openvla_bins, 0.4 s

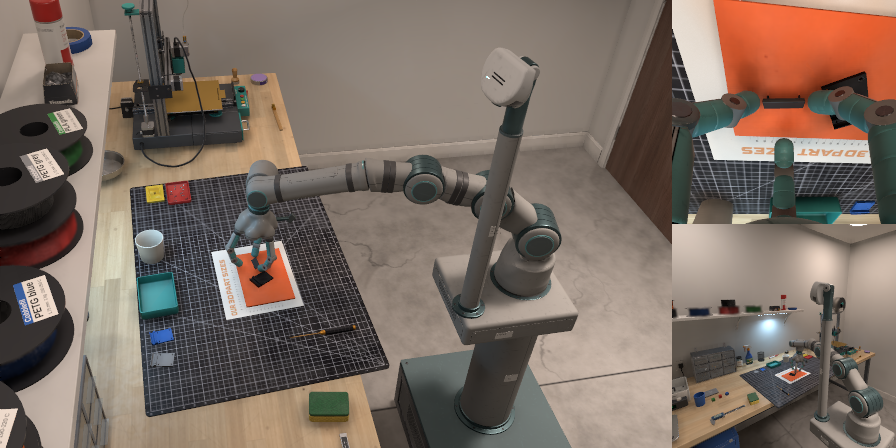R -245 105 1956, -17 81 57, -14 55 -82, 54, tips 0 -37 179, 32 18 179, -32 18 179. Camera 1379, 4 -76 -64

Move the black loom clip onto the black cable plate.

128 128 128 128 128 128 59 128 132 128 124 126 128 132 126 128
